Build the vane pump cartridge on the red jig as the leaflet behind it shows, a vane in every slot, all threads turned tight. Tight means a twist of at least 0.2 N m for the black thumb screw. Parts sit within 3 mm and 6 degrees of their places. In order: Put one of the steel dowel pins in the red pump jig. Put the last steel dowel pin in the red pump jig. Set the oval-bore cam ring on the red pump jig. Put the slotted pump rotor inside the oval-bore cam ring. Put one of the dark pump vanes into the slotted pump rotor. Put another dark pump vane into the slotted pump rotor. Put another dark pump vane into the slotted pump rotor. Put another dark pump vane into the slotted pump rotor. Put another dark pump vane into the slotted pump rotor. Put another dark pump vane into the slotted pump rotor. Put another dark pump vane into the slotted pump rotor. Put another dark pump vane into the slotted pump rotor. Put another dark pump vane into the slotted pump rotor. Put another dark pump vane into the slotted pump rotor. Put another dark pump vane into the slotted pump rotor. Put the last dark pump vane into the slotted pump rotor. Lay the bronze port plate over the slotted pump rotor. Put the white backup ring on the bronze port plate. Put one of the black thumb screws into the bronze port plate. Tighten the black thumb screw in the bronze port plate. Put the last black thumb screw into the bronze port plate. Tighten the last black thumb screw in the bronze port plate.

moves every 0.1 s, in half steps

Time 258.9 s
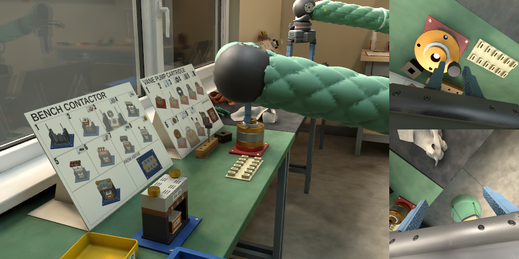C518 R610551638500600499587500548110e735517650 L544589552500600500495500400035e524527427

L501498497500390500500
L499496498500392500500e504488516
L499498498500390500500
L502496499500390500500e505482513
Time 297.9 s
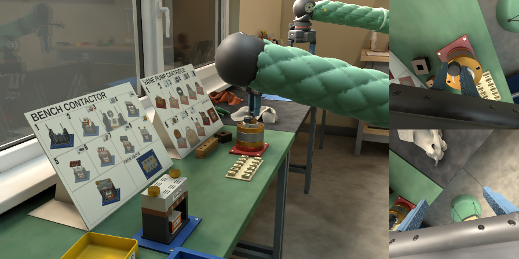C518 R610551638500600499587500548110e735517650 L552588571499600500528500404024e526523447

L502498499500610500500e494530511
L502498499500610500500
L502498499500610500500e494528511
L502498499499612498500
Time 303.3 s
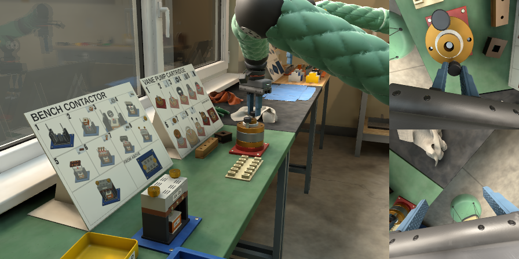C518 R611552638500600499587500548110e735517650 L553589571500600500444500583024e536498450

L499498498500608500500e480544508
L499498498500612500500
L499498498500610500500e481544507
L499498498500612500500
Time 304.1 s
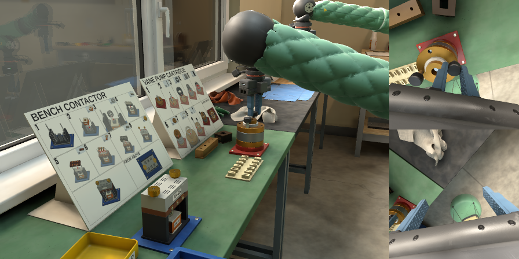C518 R610551638500600499587500548110e735517650 L553589571500600500588500548024e529513448

L500498500500612500500
L500498500500612500500e489536511
L500498500500612500500
L503498501500610500500e492532512
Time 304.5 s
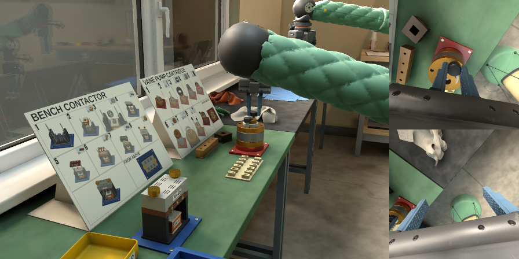C518 R610551638500600499587500548110e735517650 L552589571499600500594500466024e527519448

L503498501500610500500
L503498501499610498500e492530512
L503498501499610498500
L502498499500610500500e493530509
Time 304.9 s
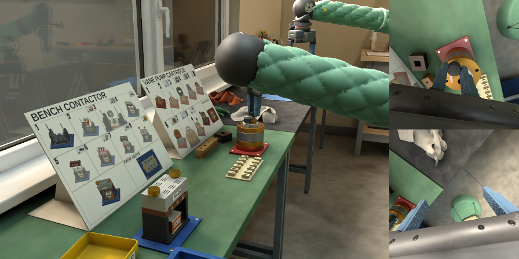C518 R610551638500600499587500548110e735517650 L552589571499600500539500408024e526524448

L504498499499612498500
L504498499499606498500e494528513
L504498499499582498500
L504498499499554498500
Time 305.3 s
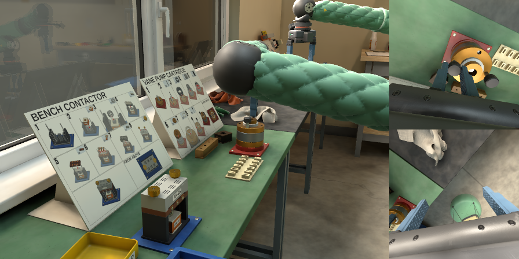C518 R610551638500600499587500548110e735517650 L552589571499600500467500406024e525528448

L504498499499540498500e498514512
L504498499500538500500
L504498499500538500500
L504498499499538498500
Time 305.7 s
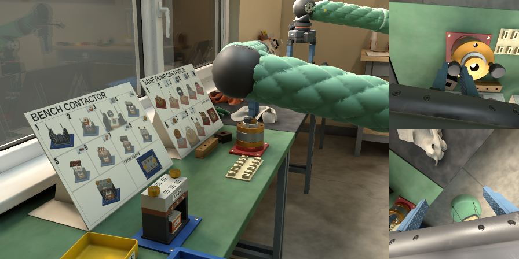C518 R610552638500600499587500548110e735517650 L552589571499600500441500419024e524530448

L504498499500538500500e499514513
L503498497500538500500
L503498497500538500500
L503498497500536500500e499508509
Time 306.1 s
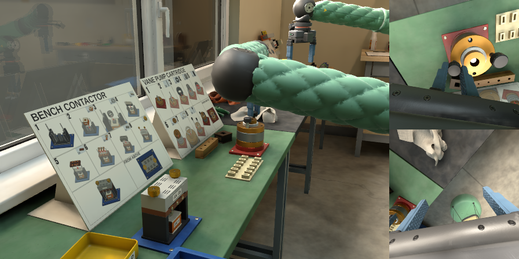C518 R610552638500600499587500548110e735517650 L552589571500600500421500438024e524531448

L503498497500530500500
L503498497500520500500
L503498497499516498500
L501498497500496500500
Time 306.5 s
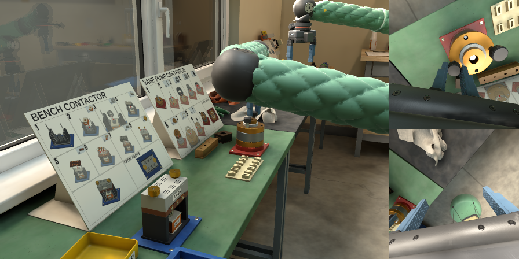C518 R610551638500600499587500548110e735517650 L552589571500600500413500451025e524531448

hold
hold
hold
hold
L499498498500498500518
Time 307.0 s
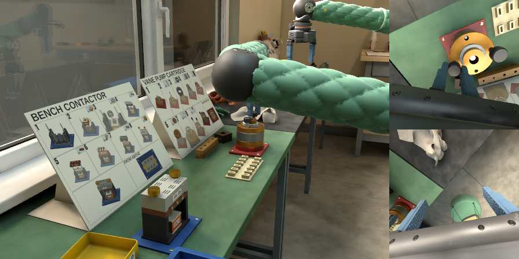C518 R610551638500600499587500548110e735517650 L552589571499600500415500448025e524532448

hold
hold
L501496497
L502484495500498500500
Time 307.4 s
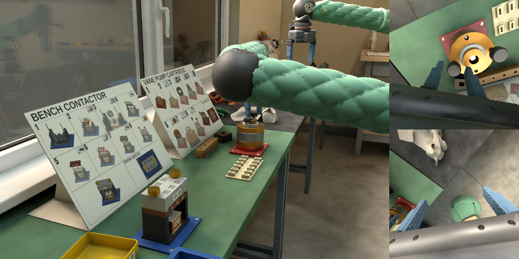C518 R610552638500600499587500548110e735517650 L552589571499600500415500447043e524532448

L501462493500494500500
L503444481500470500540e505476496
L507432465499432498540e506464478
L509432451500408500540e507460465
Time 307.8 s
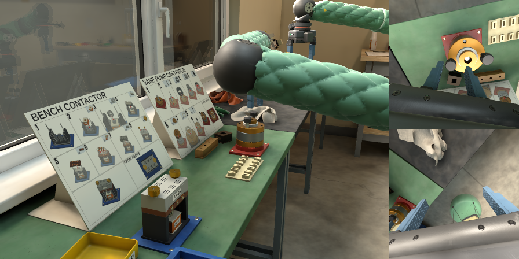C518 R610552638500600499587500548110e735517650 L553578567500600500432500427043e525525444

L508438443500398500540e509460458
L508450450500406500540e507470463
L505466459500424500528e504484473
L504482473499448498500e503490486
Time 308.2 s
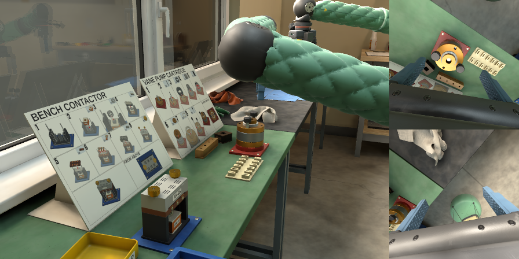C518 R611551637500600499587500548110e735517650 L555568557500600500493500400110e527518434

hold
L500496496500494500500
hold
hold
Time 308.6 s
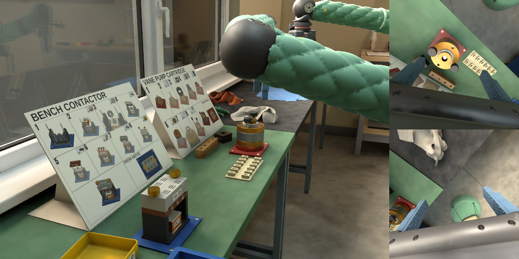C518 R610552638500600499587500548110e735517650 L555567556500600500504500400110e527516432

L502498499500502500500
hold
hold
hold
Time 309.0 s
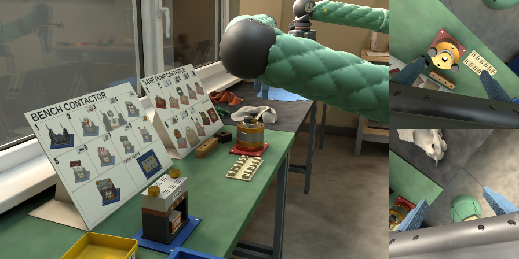C518 R610551638500600499587500548110e735517650 L555567556500600500503500400110e527516432

hold
hold
hold
hold
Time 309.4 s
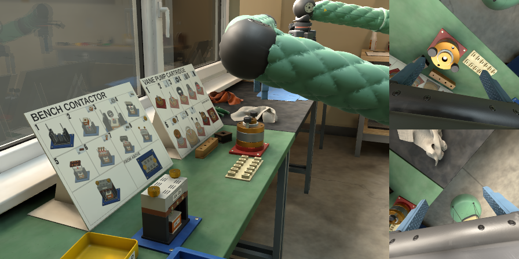C518 R610551638500600499587500548110e735517650 L555567556500600500503500400110e527516432

hold
hold
hold
hold
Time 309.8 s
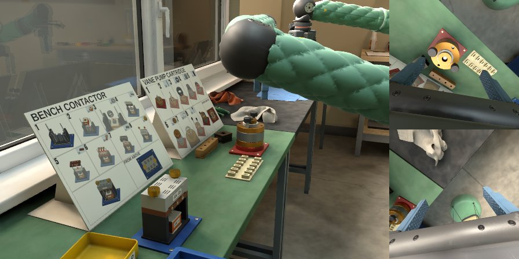C518 R610551638500600499587500548110e735517650 L555567556500600500503500400110e527516432

done
